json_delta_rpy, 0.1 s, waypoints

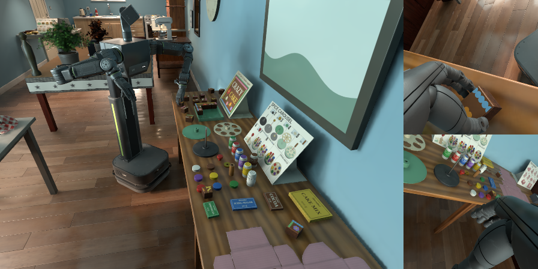R 393 -379 288, 0 0 -100, 100 0 0, 81, tips 13 -10 103, 18 89 104, 3 90 105, -11 90 102, -24 88 86. L 361 177 46, -4 25 -97, -13 96 25, 33, tips 13 -16 104, 20 -62 105, 5 -62 105, -8 -34 53, -17 -33 48. Base. Camera 1364 -1234 806, -42 74 -53, 87 50 2

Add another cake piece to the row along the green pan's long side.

{"right": {"position": {"x": -0.5, "y": 0.5, "z": 0.4}, "rotation": {"roll": -0.1, "pitch": 0.2, "yaw": -0.1}, "thumb": {"thumb_x": -0.1, "thumb_y": 0.1, "thumb_z": 0.0}}, "left": {"position": {"x": 16.1, "y": -4.1, "z": 62.4}, "rotation": {"roll": -0.4, "pitch": -0.5, "yaw": -0.1}, "grip": 0.22, "thumb": {"thumb_x": 0.5, "thumb_y": -7.0, "thumb_z": -1.2}, "index": {"index_x": -0.5, "index_y": 4.4, "index_z": -0.7}, "middle": {"middle_x": -0.1, "middle_y": 4.1, "middle_z": -1.5}, "ring": {"ring_x": 0.0, "ring_y": -0.1, "ring_z": -1.6}, "little": {"little_x": 0.6, "little_y": 0.0, "little_z": -0.8}}, "base": {"forward": -0.6, "left": 0.7, "turn_left": -0.1}}
